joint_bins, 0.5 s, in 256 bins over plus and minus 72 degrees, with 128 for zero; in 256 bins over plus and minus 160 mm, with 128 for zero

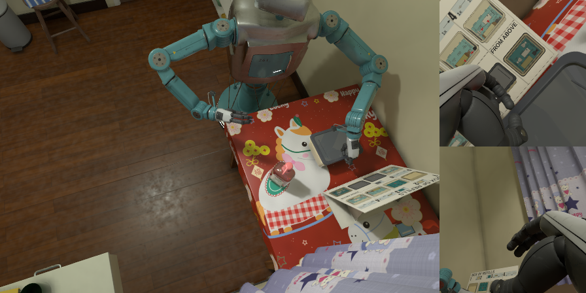R joints 94 76 -118 116 -126 -48 -118, 452 -176 976, 7 98 -17, 73 6 68, 49, tips 15 15 124, 21 78 125, 4 78 125. L joints 72 51 -74 89 39 -55 53, 635 313 767, 5 4 -100, -100 -7 -5, 3, tips 18 -36 105, 18 -62 108, 6 -45 63. Torso joints 211. Base. Camera 1013 -406 2061, -37 8 -93, 14 99 3

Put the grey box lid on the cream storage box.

128 128 128 128 128 128 128 129 128 128 128 128 128 128 128 128 128 126 126 128 125 126 130 129 0 128 128 128 128 128 128 128 128 128 128 128 128 128
